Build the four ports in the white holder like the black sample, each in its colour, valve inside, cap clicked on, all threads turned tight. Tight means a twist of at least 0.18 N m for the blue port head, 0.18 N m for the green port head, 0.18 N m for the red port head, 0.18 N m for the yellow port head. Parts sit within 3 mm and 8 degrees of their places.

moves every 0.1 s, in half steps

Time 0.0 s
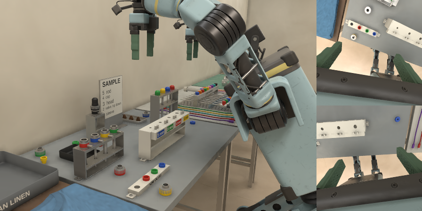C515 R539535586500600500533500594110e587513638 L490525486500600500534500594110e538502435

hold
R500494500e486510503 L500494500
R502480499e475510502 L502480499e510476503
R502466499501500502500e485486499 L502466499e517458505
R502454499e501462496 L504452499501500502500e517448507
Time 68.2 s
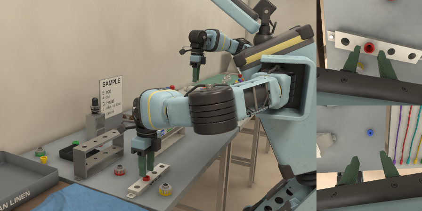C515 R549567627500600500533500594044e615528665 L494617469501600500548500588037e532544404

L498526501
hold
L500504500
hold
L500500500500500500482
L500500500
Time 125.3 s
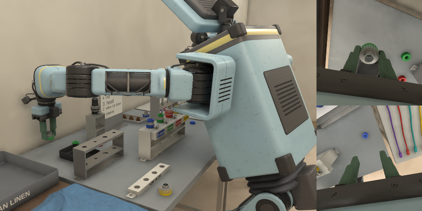C515 R551567634500600500565500576044e627528645 L399605523499600500537500593037e447540463

L595446516500480497500
L596450518500478497500
L598454517500478500500e505476475
L602456518500480500500e504476483
L602458518499480498500e504476492
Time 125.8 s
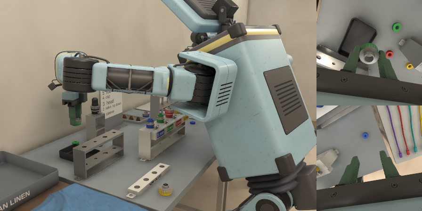C515 R551567634500600500565500576044e627528645 L425592527499600500519500598037e448533454

L602458518500478497500e503478497
L601460520500478497500e501480504
L601462520502480499500e503476513
L602462518500480500500e501474517
L602462518499480498500
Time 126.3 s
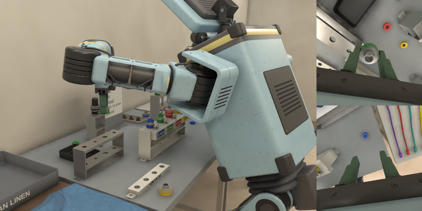C515 R551567634500600500565500576044e627528645 L453581532499600500499500600037e449527455

L602462518499480498500
L602464518500478500500
L603464520502478499500
L603466520500480497500e509458550
L603466520499480498500
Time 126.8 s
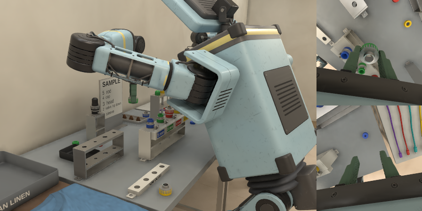C515 R551567634500600500565500576044e627528645 L480572537500600500480500598037e450518466

L602472518500478500500
L601476517500478500500
L584488515502482499500
L563502512502488499500
L535516507
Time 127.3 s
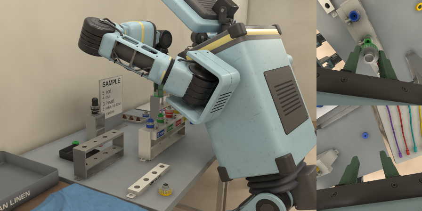C515 R551567634500600500565500576044e627528645 L504567541500600500464500593037e455509482

L510524502500498500500
L500518500
hold
hold
L498514501
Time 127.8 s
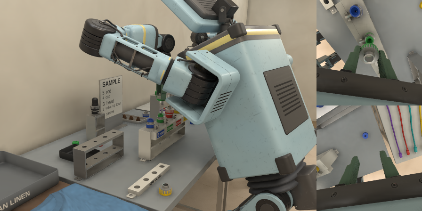C515 R551567634500600500565500576044e627528645 L506571541500600500463500593037e454510484

L497530500
L497554500
L500568500e492528512
L500558500
L500538500
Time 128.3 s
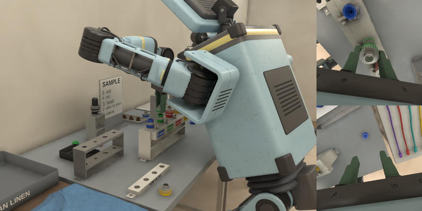C515 R551567634500600500565500576044e627528645 L505584541500600500463500593037e453516487

L500518500
L500506500
hold
hold
L500502500
L500506500
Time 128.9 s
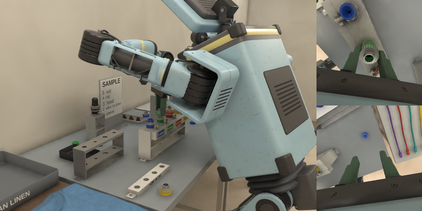C515 R551567634500600500565500576044e627528645 L505587541500600500463500593037e452518487

L500510500
L500508500
L500504500
L500502500
hold
hold
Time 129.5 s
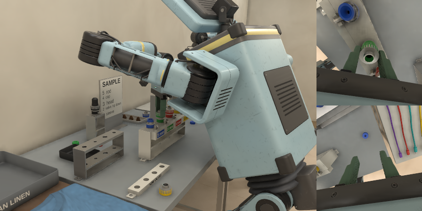C515 R551567634500600500565500576044e627528645 L505588541500600500463500593037e452519488

L500502500500544500500
L500502500499590498500e496510498
L502502499499610498500
L502502499500612500500
L500502497500612500500e498512501
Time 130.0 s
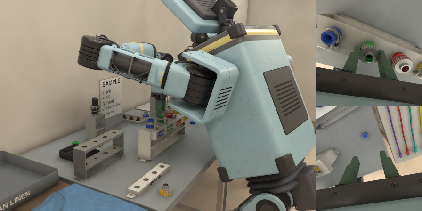C515 R551567634500600500565500576044e627529645 L505588542500600501544499590037e451522488

L499502498497610500500
L500502500497612500500
L500502500500612500500
L499502498500612500500e497510500
L499502498500610500500
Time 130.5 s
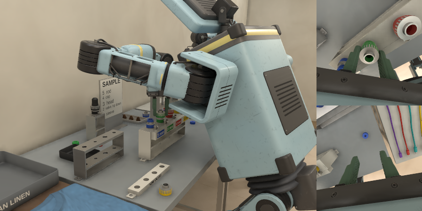C515 R551567634500600500565500576044e627528645 L505588542500600500600500508037e451525488

L502502499500610500500
L502502499499612498500e500510503
L500502500497610500500
L500502500500610500500
L500502500500612500500
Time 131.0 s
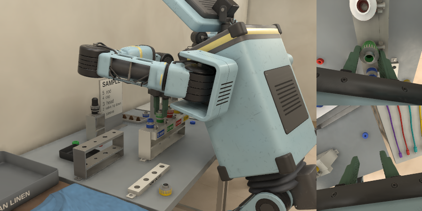C515 R551567634500600500565500576044e627528645 L505588542500600500559500419037e450528488

L499502498500612500500e500508500
L499502498499612498500
L500502500499610498500
L500502500500610500500
L500502500500612500500e498506501
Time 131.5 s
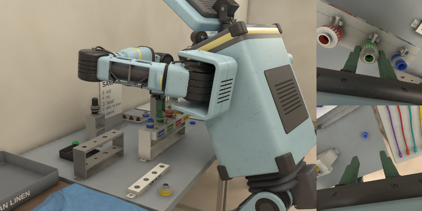C515 R551567634500600500564500576044e627527645 L505588541500600500461500408037e450531488

L500502500500610500500
L500502500500610500500
L500502500500610500500
L500502500499610498500e501510504
L500502500499612498500
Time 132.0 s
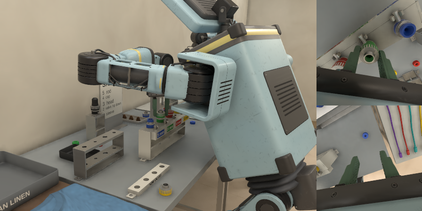C515 R551567634500600500565500576044e627528645 L505589541500600500401500486037e449534488

L500502500500610500500e500504500
L500502500500610500500
L500502500500602500510
L500502500499566498500
hold
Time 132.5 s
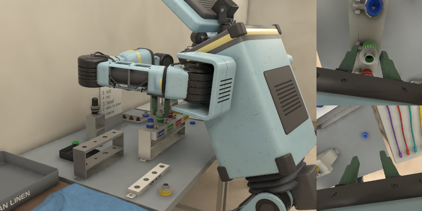C515 R551567634500600500565500576044e627528645 L505589541500600500421500562047e449536489

L500500500500504500500
hold
hold
hold
L500500500500454500500
L500500500500408500500e502486499
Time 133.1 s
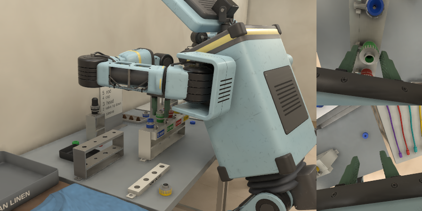C515 R551567634500600500565500576044e627528645 L505589541500600500414500551047e449536489

L500498500501390502500
L500498500501390502500
L500500500500390500500
L500500500500388500500e500492500
L500500500500388500500
